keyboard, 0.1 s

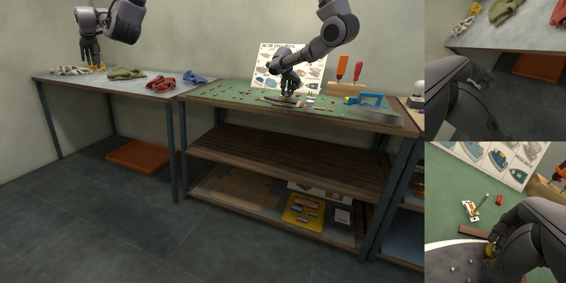R 391 308 1222, 0 100 0, 74 0 67, 26, tips 15 25 124, 22 66 125, 5 66 125, -11 40 66, -27 38 60. L -545 156 1167, 0 100 0, 47 0 -88, 96, tips 15 12 123, 26 -105 124, 5 -106 125, -16 -106 122, -40 -102 103. Base. Camera 1141, 0 43 90, 100 -1 0

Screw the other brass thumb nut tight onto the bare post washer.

R> x12 index -1 -2 0 middle 0 -2 0
